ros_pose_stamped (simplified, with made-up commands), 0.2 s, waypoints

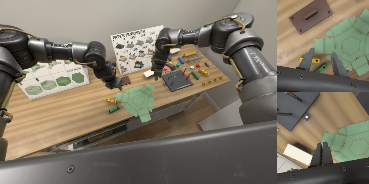R 572 -199 107, 0 0 -100, -94 35 0, 4. L 513 73 132, 20 -12 -97, -53 -85 0, 44. Base. Camera 119 -9 680, 53 -7 -85, -14 -99 0
right_pose: {position: {x: 0.5716, y: -0.1995, z: 0.1067}, orientation: {x: 0.572, y: -0.820, z: -0.002, w: 0.001}}
right_gripper: {position: 0.0038}
left_pose: {position: {x: 0.5127, y: 0.0729, z: 0.1316}, orientation: {x: 0.955, y: -0.273, z: 0.113, w: 0.032}}
left_gripper: {position: 0.0443}
base: {forward: 0.0000, left: 0.0000, turn_left: 0.000}

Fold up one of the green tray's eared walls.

right_pose: {position: {x: 0.5974, y: -0.0968, z: 0.0956}, orientation: {x: 0.695, y: -0.719, z: -0.001, w: 0.003}}
right_gripper: {position: 0.0000}
left_pose: {position: {x: 0.4792, y: -0.0044, z: 0.1092}, orientation: {x: 0.916, y: -0.347, z: 0.188, w: 0.071}}
base: {forward: 0.0001, left: 0.0000, turn_left: 0.000}
